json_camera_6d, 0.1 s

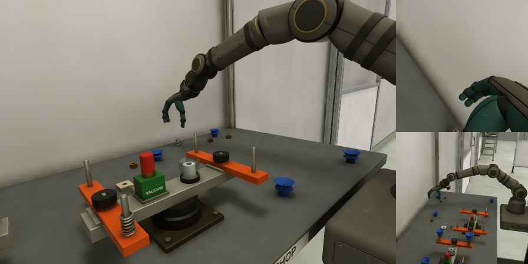R -81 -35 773, -6 95 32, -78 -24 58, 64, tips 13 0 104, 18 78 105, 3 77 105. Base. Camera 247, -6 -97 -23
{"arm": {"position": [-0.081, -0.035, 0.773], "rotation": [-0.623, 0.212, -0.753, -0.780, -0.241, 0.578], "gripper": 0.064, "thumb": [0.013, 0.000, 0.104], "index": [0.018, 0.078, 0.105], "middle": [0.003, 0.077, 0.105]}, "base": [0.000, 0.000, 0.000]}

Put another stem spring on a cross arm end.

{"arm": {"position": [-0.080, -0.024, 0.836], "rotation": [-0.695, 0.206, -0.689, -0.716, -0.284, 0.637], "gripper": 0.064, "thumb": [0.013, 0.000, 0.104], "index": [0.018, 0.078, 0.105], "middle": [0.003, 0.077, 0.105]}, "base": [0.000, 0.000, 0.000]}
